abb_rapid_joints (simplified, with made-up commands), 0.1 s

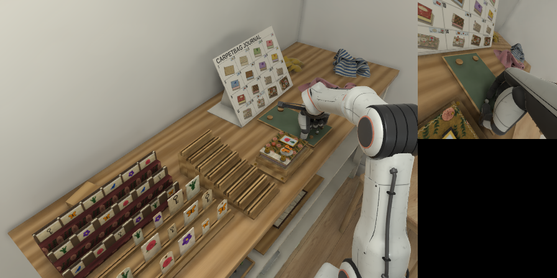R joints 47 17 103 -36 32 34, 484 -494 808, 0 0 -100, 37 -93 0, 6, tips 25 47 154, 25 87 157, 9 62 105, -14 57 94, -31 55 85. Torso joints 326. Base. Camera 92 474 1634, 52 -56 -65, -75 -66 -3
MoveAbsJ [46.8,17.5,102.5,-36.1,32.3,34.0], v10, fine, tool0;
g_MoveTo 6.4;
Set_thumb [24.6,46.6,154.3];
Set_index [25.1,87.0,156.5];
Set_middle [9.1,61.5,105.3];
Set_ring [-14.0,56.9,94.2];
Set_little [-30.6,55.5,84.9];
Set_torso [325.7];
Set_base [0.0,0.0,0.0];

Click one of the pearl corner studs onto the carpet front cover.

g_MoveTo 0.0;
Set_thumb [24.6,51.6,154.3];
Set_index [26.1,82.1,156.5];
Set_middle [9.1,61.6,105.5];
Set_ring [-14.1,56.9,94.3];
Set_little [-29.9,55.4,84.2];
Set_base [0.1,-0.2,0.0];
